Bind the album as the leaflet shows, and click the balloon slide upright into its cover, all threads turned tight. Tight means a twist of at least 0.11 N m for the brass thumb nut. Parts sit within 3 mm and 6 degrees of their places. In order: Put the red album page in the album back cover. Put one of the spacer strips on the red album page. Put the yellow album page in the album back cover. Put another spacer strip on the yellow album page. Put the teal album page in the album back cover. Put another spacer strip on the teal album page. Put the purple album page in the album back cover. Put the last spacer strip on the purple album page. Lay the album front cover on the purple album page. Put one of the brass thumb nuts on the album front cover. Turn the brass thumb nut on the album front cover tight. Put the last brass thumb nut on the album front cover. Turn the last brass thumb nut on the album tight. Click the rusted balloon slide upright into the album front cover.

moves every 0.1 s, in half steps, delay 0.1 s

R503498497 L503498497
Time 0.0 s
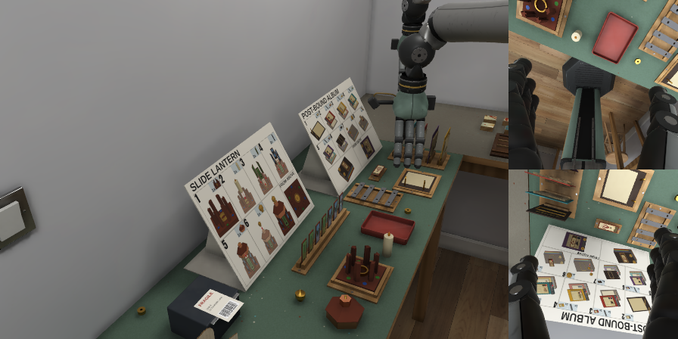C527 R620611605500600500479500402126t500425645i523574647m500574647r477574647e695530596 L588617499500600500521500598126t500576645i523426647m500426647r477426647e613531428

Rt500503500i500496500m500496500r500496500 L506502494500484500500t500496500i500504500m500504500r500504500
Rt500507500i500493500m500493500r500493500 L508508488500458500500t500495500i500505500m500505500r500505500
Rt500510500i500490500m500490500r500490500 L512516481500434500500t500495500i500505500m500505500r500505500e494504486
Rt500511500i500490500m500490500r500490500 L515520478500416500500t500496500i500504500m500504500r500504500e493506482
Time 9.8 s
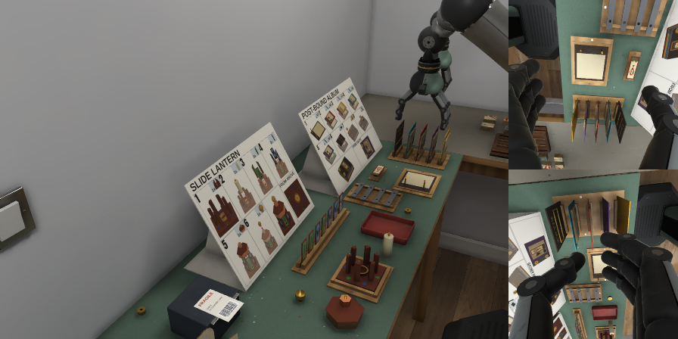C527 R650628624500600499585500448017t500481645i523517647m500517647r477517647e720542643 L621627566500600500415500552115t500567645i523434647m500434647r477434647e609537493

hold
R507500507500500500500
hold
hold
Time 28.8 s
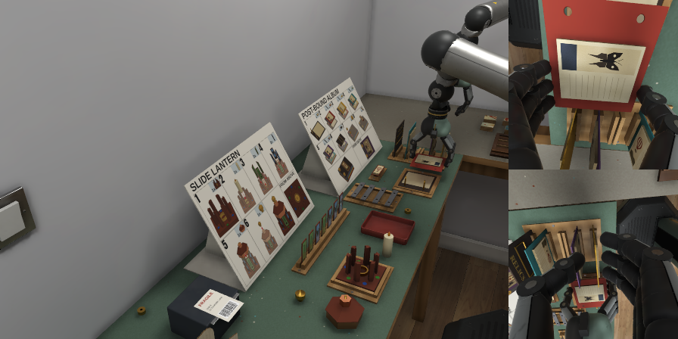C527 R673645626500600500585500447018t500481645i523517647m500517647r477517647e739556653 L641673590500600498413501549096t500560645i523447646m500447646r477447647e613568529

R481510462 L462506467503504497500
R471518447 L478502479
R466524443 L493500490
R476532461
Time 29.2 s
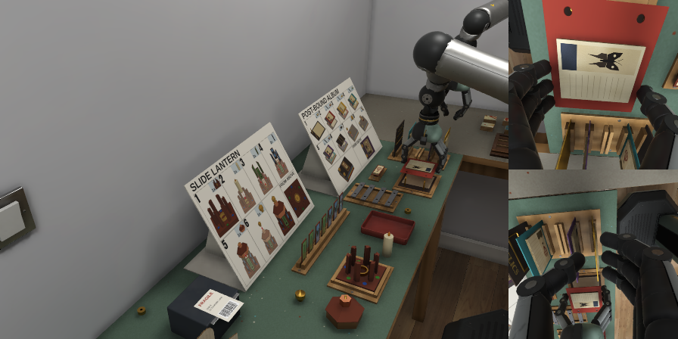C527 R667648618500600500585500447018t500481645i523517647m500517647r477517647e727554651 L635674584501600500414501551096t500560645i523447646m500447646r477447647e608567524

R493534485e475508501
R501520496
hold
R501498496
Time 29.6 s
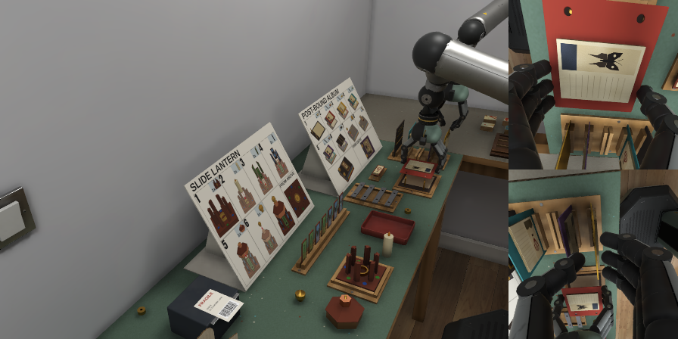C527 R666653615500600500585500447018t500481645i523517647m500517647r477517647e724555651 L634674585501600500414501551096t500560645i523447646m500447646r477447647e609567524

hold
hold
hold
R499498499
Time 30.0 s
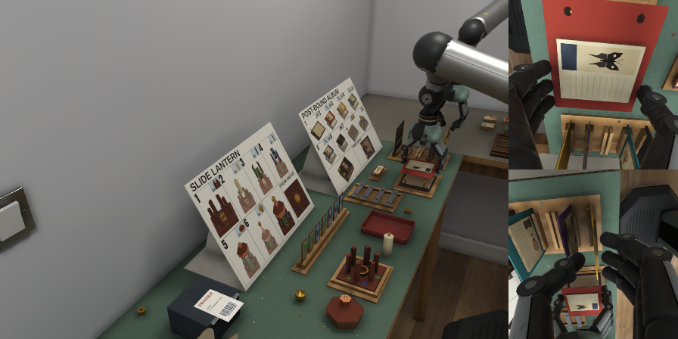C527 R666653615500600500585500447018t500481645i523517647m500517647r477517647e724555651 L634674584501600500414501551096t500560645i523447646m500447646r477447647e609567524

hold
hold
hold
R497512492 L500506497501502499500
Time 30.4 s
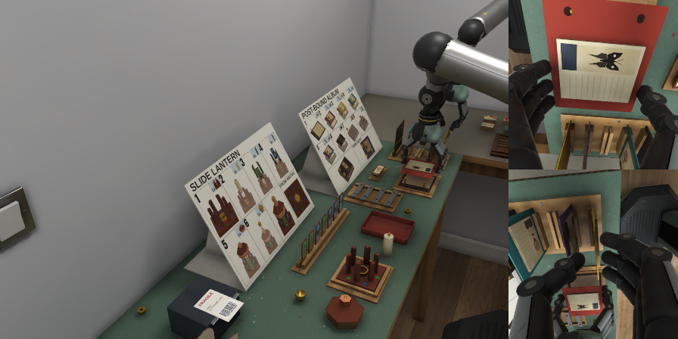C527 R665653615500600500585500447018t500481645i523517647m500517647r477517647e723555651 L634674584501600500414501551096t500560645i523447646m500447646r477447647e609567524

R491528489500498500500 L500512497
R493536490 L500512497
R498534496 L501510499
R503520497 L503510497
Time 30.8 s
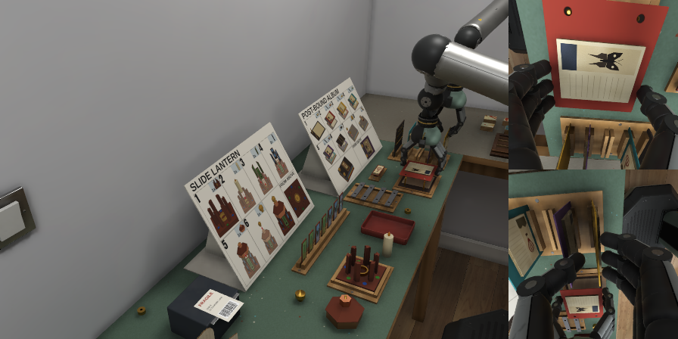C527 R664661614500600500586500448018t500481645i523517647m500517647r477517647e719558652 L634677584502600500414502552096t500560645i523447646m500447646r477447647e608569524

L503510497
L501514496
L500520497
L500524497
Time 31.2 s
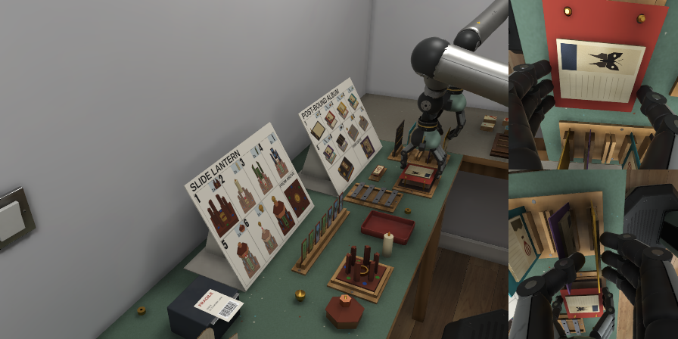C527 R664661613500600500586500448018t500481645i523517647m500517647r477517647e719558652 L634681584502600500414501552096t500560645i523447646m500447646r477447647e608571525

L500522497
L500514497
hold
hold
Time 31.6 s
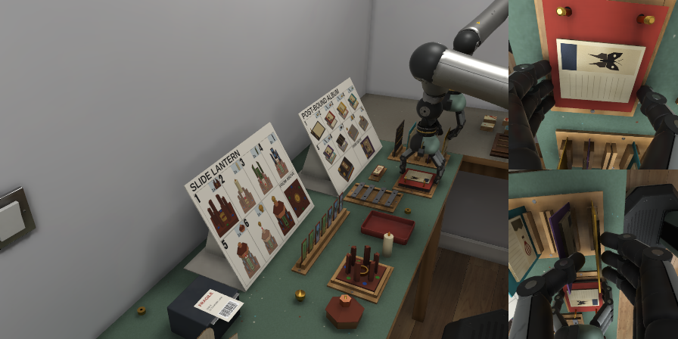C527 R664661614500600500586500448018t500481645i523517647m500517647r477517647e719558652 L634684584502600500414501552096t500560645i523447646m500447646r477447647e608574526

R500498497
Rt500501500i500498500m500498500r500498500 Lt500492501i500504500m500505500r500503500
Rt500505500i500495500m500494500r500495500 Lt500497500i500501500m500502500r500501500
Rr500495500 L501496499t500501500i500499500m500499500r500499500
Rt500505500i500495500m500494500r500495500
Rt500505500i500495500m500494500r500495500 L503494497t500501500i500499500m500499500r500499500
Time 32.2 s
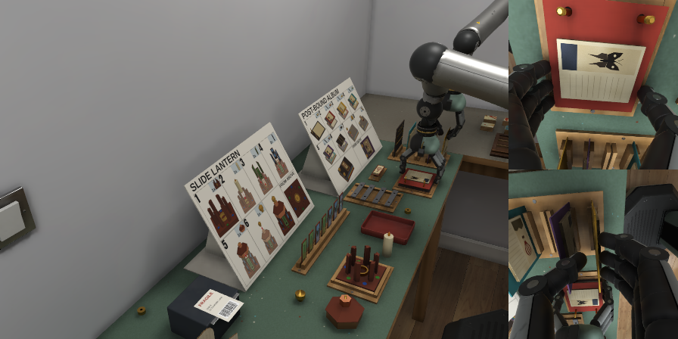C527 R664661614500600500586500448009t500485645i523513647m500512647r477513647e719558652 L634684585502600500414501552098t500562644i523446646m500446646r477446647e608574526

Rt500505500i500495500m500494500r500495500 Lt500501500i500499500m500499500r500499500
Rt500505500i500495500m500494500r500495500 L500492497t500503500i500497500m500497500r500497500
Rt500505500i500495500r500495500 L500474497t500505500i500492500m500492500r500493500
Rt500501500i500499500m500498499r500499500 L497456494500496500500i500491500m500491500r500492500
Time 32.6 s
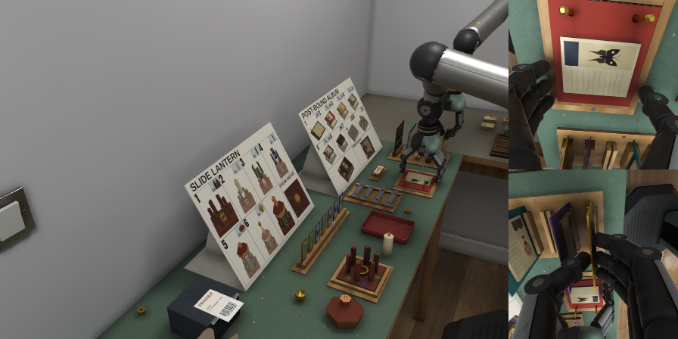C527 R664661614500600500586500448000t500489645i523507647m500507647r477507647e719558652 L635682584502600500414501552102t500564644i523444646m500444646r477444647e608572525

Rt500504498i500499499m500497498r500499499 L484448482500480500500t500502500
L470452468500458500500
Rt500506498i500497499m500495499r500497499 L455472452501438499500t500499501r500498500e465488441
Rt500505498 L445494442501426499500r500499500e460506437
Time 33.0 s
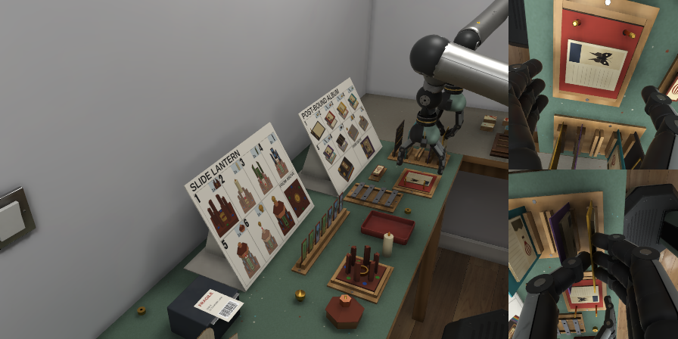C527 R664661614500600500586500448000t500490645i523507647m500507647r477507647e719558652 L630672580502600501405501532112t500566644i523437647m500436646r477437647e603567516

L442504439499422499500
L442506439499422499500
L442504439499420499500
L442504442499420499500
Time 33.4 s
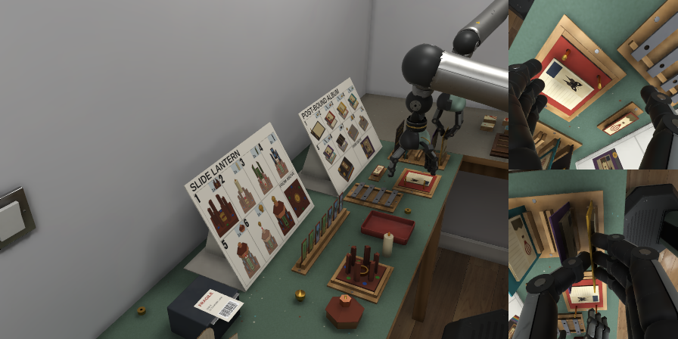C527 R664661614500600500586500448000t500490645i523506647m500506648r477506647e719558652 L617673567502600502404502473112t500566645i523436647m500436646r477436647e594571500

L445506442499422499500e479512435
L445504442499426501500
L452502452499436501500
L465502461500450500500
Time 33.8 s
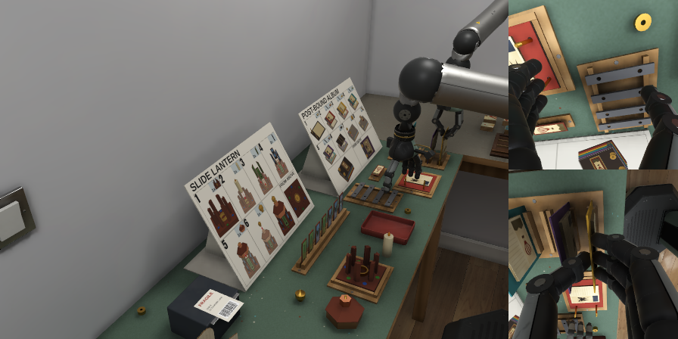C527 R664661613500600500586500448000t500490645i523506647m500506648r477506647e719558652 L605674555501600502434502425112t500566645i523436646m500436646r477436647e590574486

L481502479500472500500
L494500492
hold
L501498499500500500500
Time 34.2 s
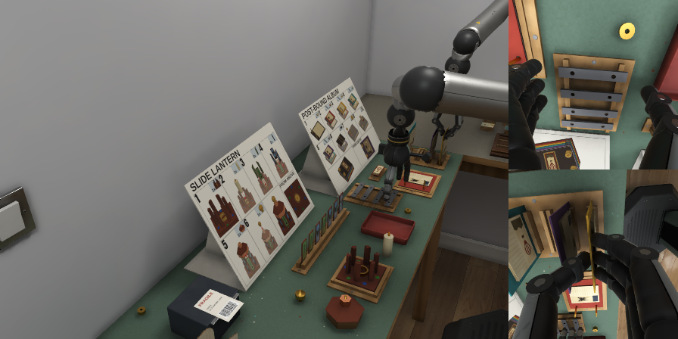C527 R664661613500600500585500448000t500490645i523506647m500506648r477506647e719558652 L601675551501600502448503415112t500566645i523436646m500436646r477436647e589575483

L501502499
L501520501
L503540503
L501546501
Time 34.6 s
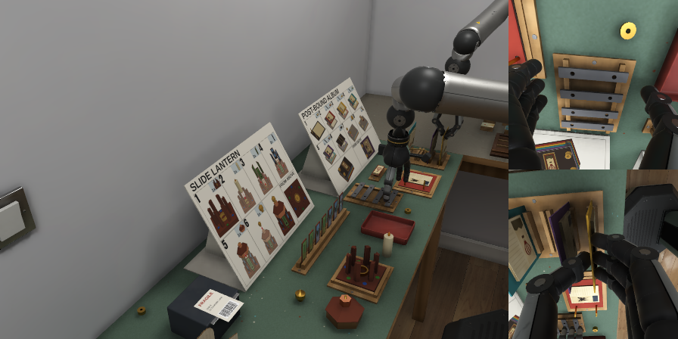C527 R664661613500600500586500448000t500490645i523506647m500506648r477506647e719558652 L601678552502600502448503415112t500566645i523436646m500436646r477436647e589578484

L500542500
L501524499
hold
hold
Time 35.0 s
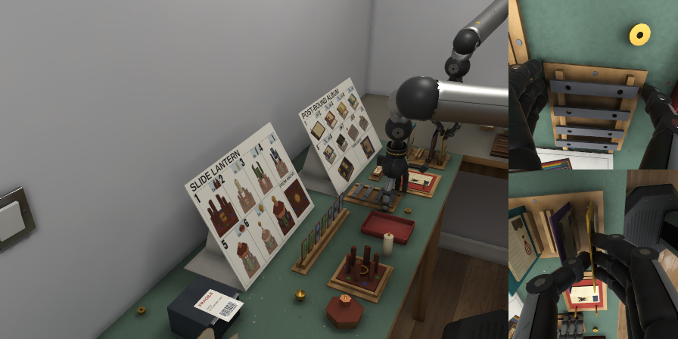C527 R664661613500600500586500448000t500490645i523506647m500506648r477506647e719558652 L601685552502600502448503415112t500566645i523436646m500436646r477436647e589582485

hold
Lt500499500m500504501
Lt500494501m500506501
Lm500506501
Lt500493502m500506501
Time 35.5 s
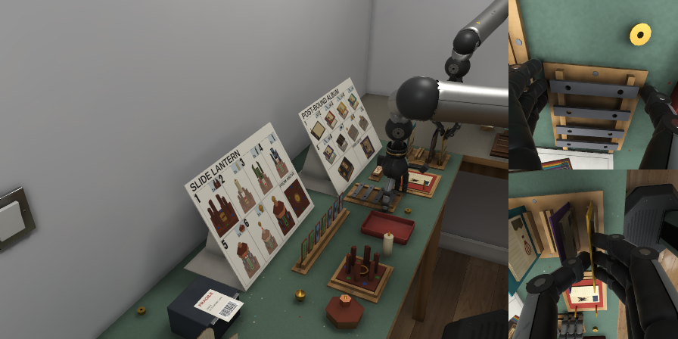C527 R664661613500600500586500448000t500490645i523506647m500506648r477506647e719558652 L601685552501600502448503415105t500563646i523436646m500441647r477436647e589582485

Lt500491502m500506501
Lt500491502m500506501
hold
Lt500493501m500506501
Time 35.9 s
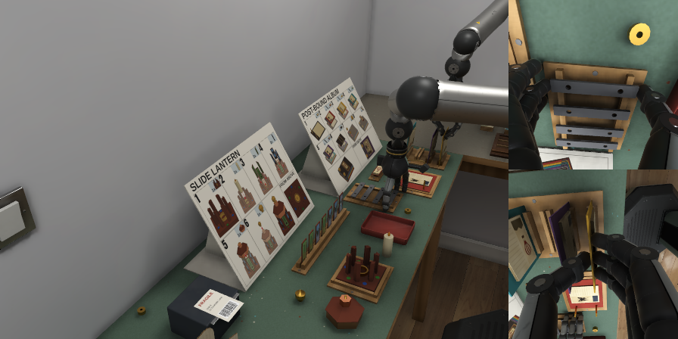C527 R664661613500600500586500448000t500490645i523506647m500506648r477506647e719558652 L601685552501600502448502415097t500559647i523436646m500445648r477436647e589582485

Rm500495497r500498499 Lt500494501
Lt500495501
hold
Lt500496500
R501494499 L501496499
R501476499 L501474499
R498456493 L503448500500502500500e503466494
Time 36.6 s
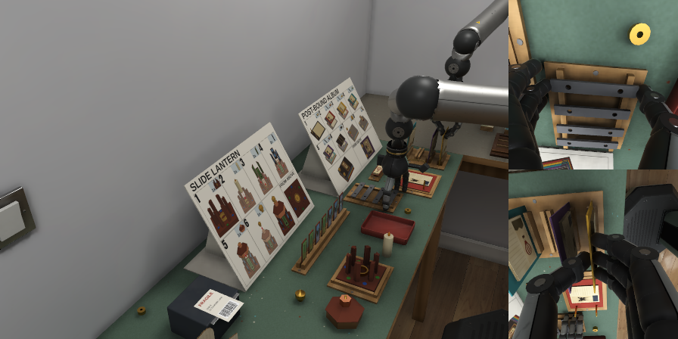C527 R664659614500600500585500448000t500490645i523506647m500506647r477506647e720558652 L601683552501600502448503415096t500559647i523436646m500445648r477436647e589580485

R484446468 L511434505500520500500e506456500
R469446443 L523436514500542500500e509456511
R456450425 L533462520500562500500e512468531
R450452416497502500500 L540484527500578500500e514478544
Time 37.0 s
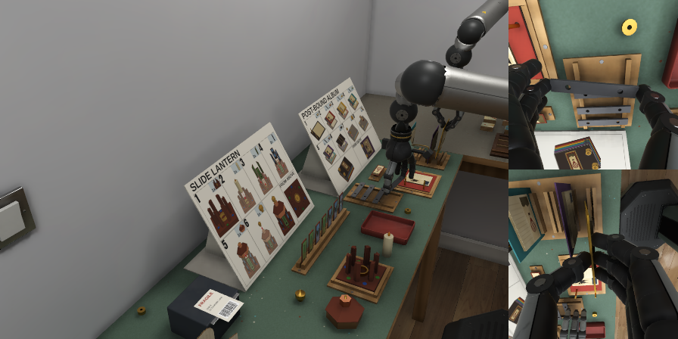C527 R658648603500600500586500448000t500490645i523506647m500506647r477506647e712549646 L605671555502600502426503433096t500559647i523436646m500445648r477436647e591571487

R455460429490510499500 L544498529499584499500e514486549
R463466448482520496500 L546498530499586499500e515484548
R478478482470534494500 L546498530500582500500e518484548
R487488507462544491500 L547500531500584500500e521486550
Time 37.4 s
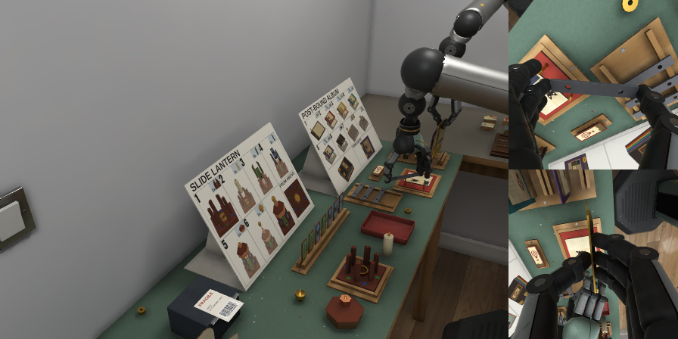C527 R649641592502599487577490436000t500490645i523506647m500506647r477506647e707548643 L615671562503600500401503490096t500559647i523436646m500445648r477436647e594568498

R495494523459546491500 L546498533500584500500e522486549
R498496523459546491500 L543498530500578500500e524486548
R499496518462542491500 L533504520501560499500
R499496513467536494500 L521508512501540499500
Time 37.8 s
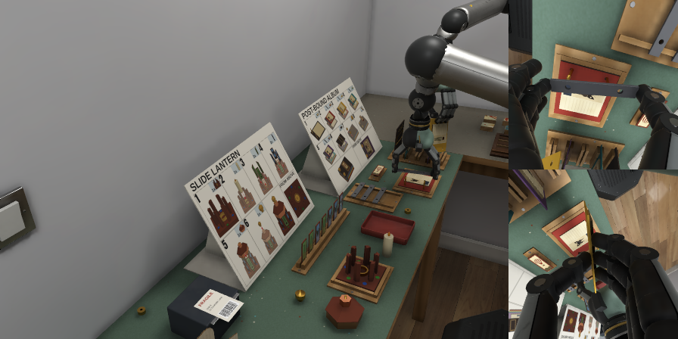C527 R648640596500591458550464422000t500490645i523506647m500506647r477506647e719560653 L623671568502600498410503544096t500559647i523436646m500445648r477436647e599565507

R497496506482522496500 L510506501500520500500
R500498500 L503500497
hold
hold
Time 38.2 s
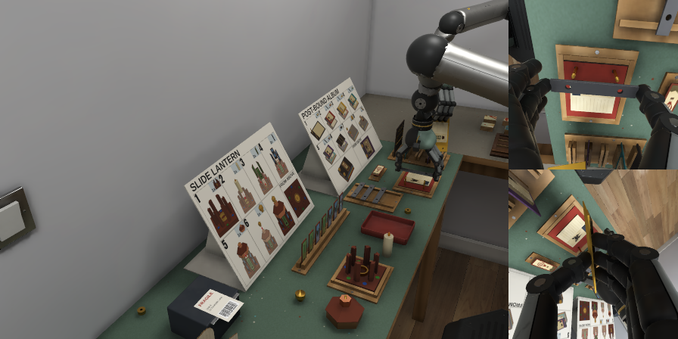C527 R648640597497587450542456421000t500490645i523506647m500506647r477506647e723564655 L624672569502600498415503552096t500559647i523436646m500445648r477436647e600565509

hold
hold
hold
R503498497
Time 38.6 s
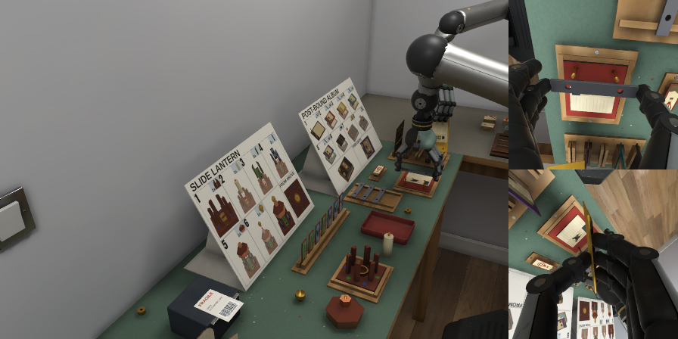C527 R648640597497587451542456421000t500490645i523506647m500506647r477506647e723564655 L625672569502600498415503552096t500559647i523436646m500445648r477436647e600565509

hold
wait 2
L501512499501500501500
L501524499
L501522499501498501500
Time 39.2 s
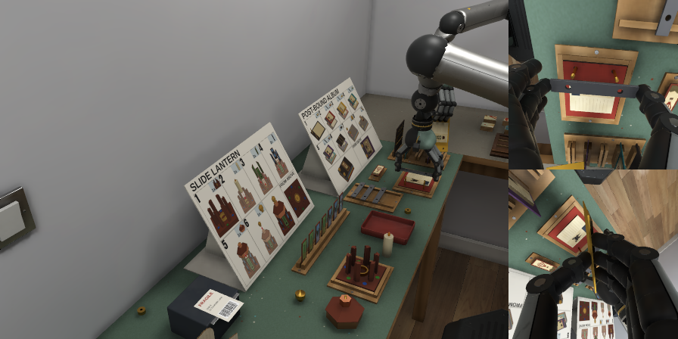C527 R648640597497587451542456421000t500490645i523506647m500506647r477506647e723564655 L625674569502600498415502552096t500559647i523436646m500445648r477436647e600567510

L501514499
L500510497
L500510497
Rt500506498r500499500 L500516497
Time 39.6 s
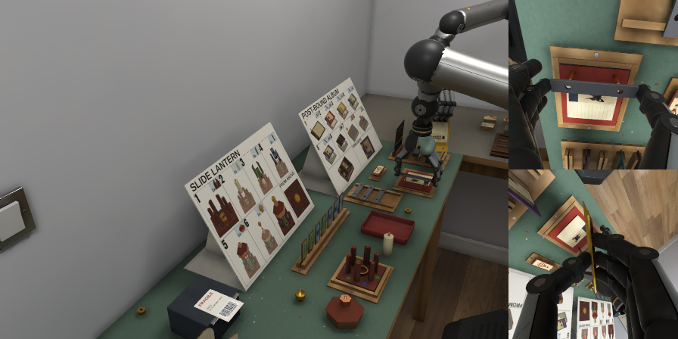C527 R648640597497587451542456421000t500490645i523506647m500506647r477506647e723564655 L624677569501600499414502551096t500559647i523436646m500445648r477436647e599569511

L501522496
L501526496
L501524499
L501514499
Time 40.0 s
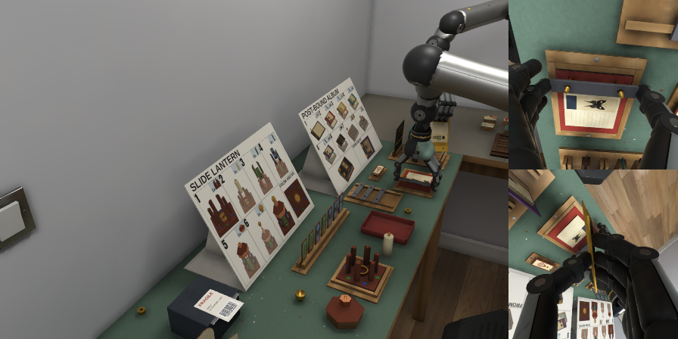C527 R648640597497587451542456421000t500490645i523506647m500506647r477507647e723564655 L624683569501600499414502551096t500559647i523436646m500445648r477436647e599573512

hold
hold
R493506490486516497500 Lt500497500m500504500
R484514485472532495500e520542514 Lt500499500m500501500
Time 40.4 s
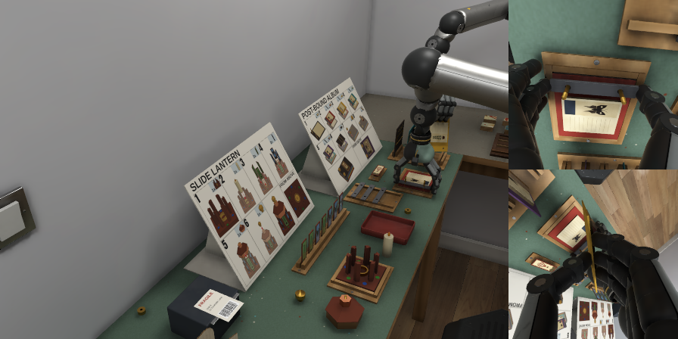C527 R648640597497586450541455420000t500491645i523506647m500506647r477507647e724566655 L625684569501600499414502551096t500559647i523436646m500445648r477436647e599573512

R483520483464542491500 Lt500501500m500499500
R481522482462544491500 Li500499500r500499500
R478522479459546491500 Lt500501500i500498500m500499500r500498500
R478520479459546491500 L500494497t500501500i500498500
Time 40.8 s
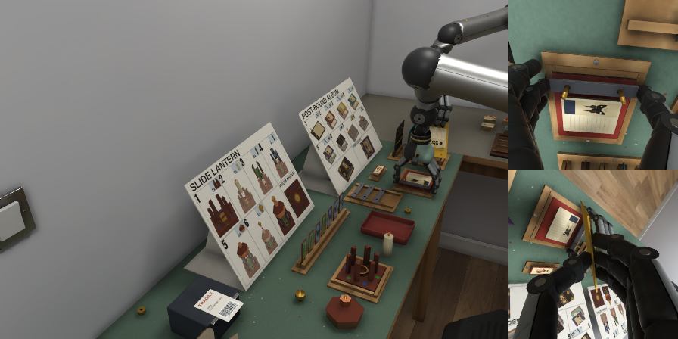C527 R643644593483571431513432427000t500491645i523506647m500506647r477507647e732579659 L625684569501600499414502551099t500560646i523436646m500443648r477436647e599573512

R480522478460546492500 L500472497t500503500i500497500m500497500r500497500
R483522478460546492500 L500444497501500499500i500498500r500498500
R483520478463544492500 L501420499510500496500t500505500i500499500m500495500r500499500e493452458
R485516481467538494500m500495498r500497498 L501412499520500488500i500501500m500496499r500501500e484456432
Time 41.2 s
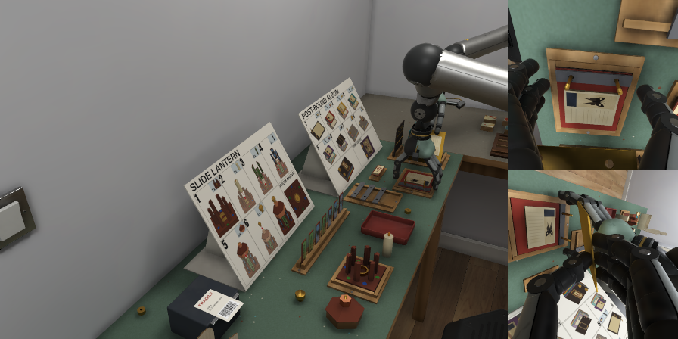C527 R638649589463551422486414450000t500491645i523506647m500506647r477507647e740591660 L624676569502600500414502551104t500563646i523433646m500441648r477432647e598567507

R491508486479524496500 L503420500531500482500t500503499m500496499
L503438503539500476500t500502499m500497499
R498500496 L502450504545500474500t500502499m500497499
L502456504545500474500
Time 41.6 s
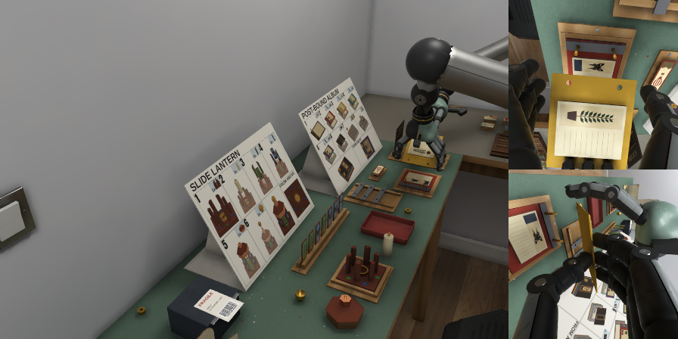C527 R636650587453542423478409464000t500491645i523506647m500506647r477507647e743594659 L625660571516596525414501552112t500566646i523434646m500437647r477434647e591566483

L504460504542500476500
L504466504536500479500m500499500
L503480503521500487500m500499500
hold
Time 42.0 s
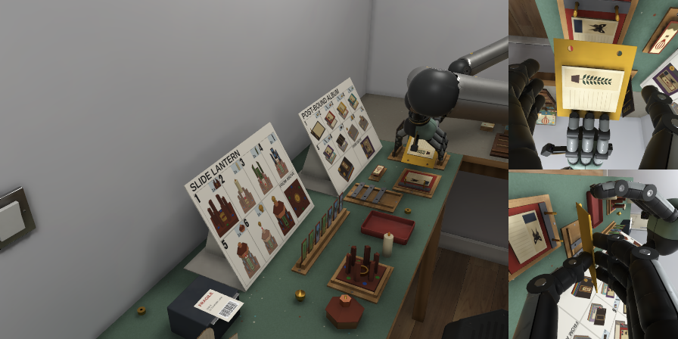C527 R636650587453542423478409464000t500491645i523506647m500506647r477507647e743594659 L626652573530581550414500551114t500567645i523434646m500435647r477434647e589575465

L503498500
L501498499
L501500499
L506514500504502498500
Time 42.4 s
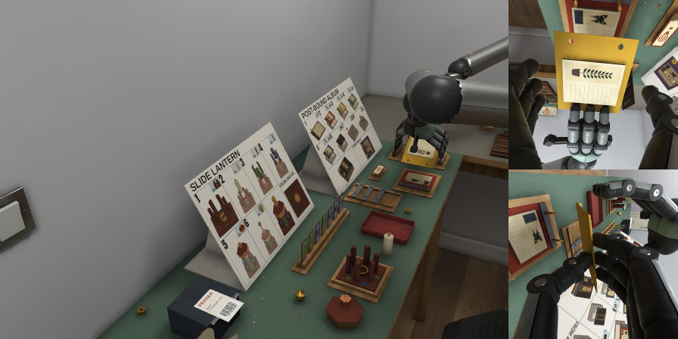C527 R636650587453542423478409464000t500491645i523506647m500506647r477507647e743594659 L626652573531581551414500552115t500567645i523434646m500434647r477434647e589575465

L510530501507504496500e497522503
L510532507
L512526511
L510514510
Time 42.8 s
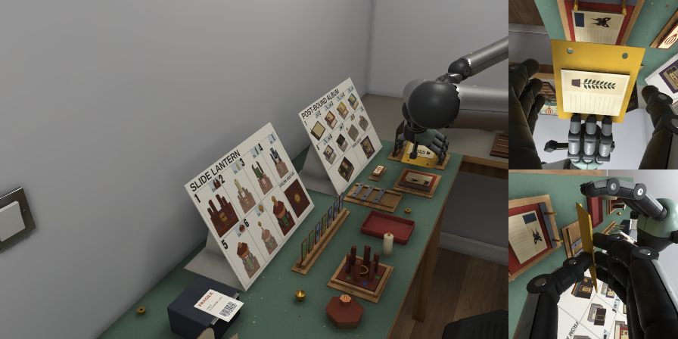C527 R636650587453542423478409464000t500491645i523506647m500506647r477507647e743594659 L628657574533578552415500553115t500567645i523434646m500434647r477434647e588579467

hold
hold
hold
Rr500498500
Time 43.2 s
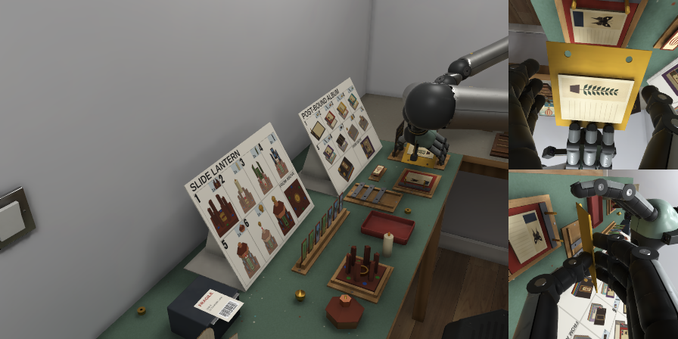C527 R636650587453542423478409464000t500491645i523506647m500506647r477507647e743594659 L629659575533578552415500553115t500567645i523434646m500434647r477434647e588579467

L500500497t500499500i500502500m500501500r500501500
Lt500495500i500506500m500505500r500505500
Lt500492500i500509500m500508500r500508500
Lt500490500i500510500m500510500r500510500
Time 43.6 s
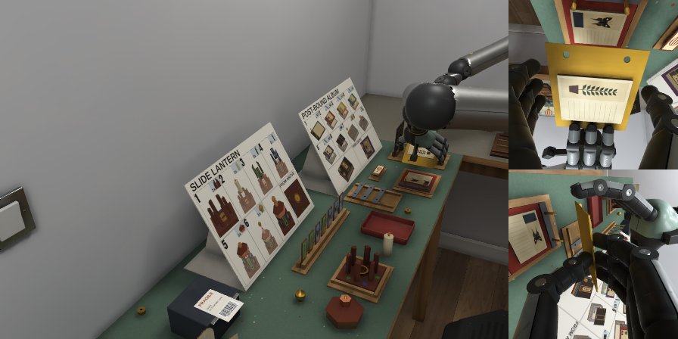C527 R636650587453542423478409464000t500491645i523506647m500506647r477507647e743594659 L628659575533578552415500553110t500565645i523438647m500437647r477437647e588579467

Lt500492500i500505500m500504500r500510500
Lt500493499i500505500m500505500r500505500
Lt500505500i500501500m500501500r500499500
Lt500501500i500503500m500502500r500501500
